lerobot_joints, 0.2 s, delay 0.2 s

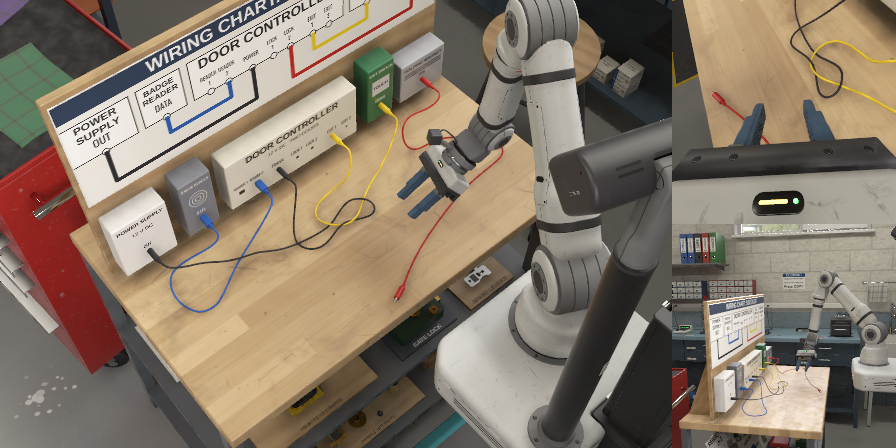R joints 27 39 130 -110 -52 -159, 451 -10 86, 20 73 -65, 93 -34 -10, 46. Torso joints 580. Base. Camera -303 753 1517, 46 -35 -81, -63 -77 -3
{"j1.pos": 26.6, "j2.pos": 39.0, "j3.pos": 130.2, "j4.pos": -109.8, "j5.pos": -52.5, "j6.pos": -159.1, "grip.pos": 42, "t1.pos": 580.0, "forward.pos": 0.0, "left.pos": 0.0, "turn_left.pos": 0.0}

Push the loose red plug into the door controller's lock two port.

{"j1.pos": 18.5, "j2.pos": 40.9, "j3.pos": 131.9, "j4.pos": -118.4, "j5.pos": -53.5, "j6.pos": -161.0, "grip.pos": 42, "t1.pos": 580.0, "forward.pos": -0.1, "left.pos": 0.0, "turn_left.pos": 0.0}
